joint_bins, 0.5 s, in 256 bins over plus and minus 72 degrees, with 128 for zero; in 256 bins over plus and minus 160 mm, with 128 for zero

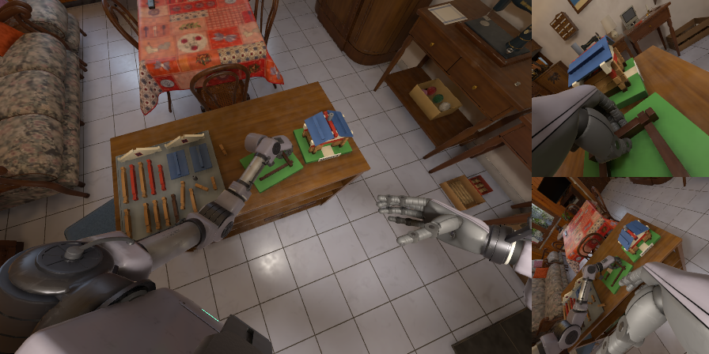R joints -35 128 120 12 36 167, 399 -174 428, -50 80 -33, 77 24 -59, 96, tips 15 -12 123, 26 105 124, 5 106 125, -16 106 122, -40 102 103. L joints 23 -4 68 22 -55 -37, 617 161 42, 10 -9 -99, -85 51 -13, 16, tips 15 -31 124, 22 -62 126, 5 -62 125, -12 -42 56, -27 -39 51. Torso joints 770. Base. Head 30 69. Camera 209 28 837, 32 18 -93, 50 -87 0

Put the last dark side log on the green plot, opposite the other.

128 128 128 128 128 128 255 128 128 128 128 128 128 128 128 128 128 128 128 128 128 128 123 129 143 127 118 132 54 128 127 128 128 128 128 128 128 128 128 129 134 128 129 133 128 128 128 128 128 128
